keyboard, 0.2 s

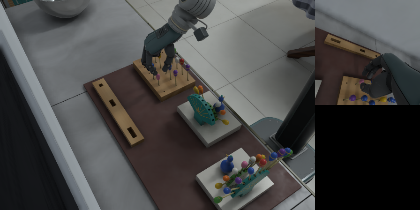R 4 601 606, 2 100 -3, -98 2 -21, 16, tips 15 31 125, 24 62 125, 6 62 125, -10 40 66, -21 39 59. Base. Camera 1585, 0 79 62, 100 0 0

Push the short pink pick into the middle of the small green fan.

> a2 f4 w2 x1
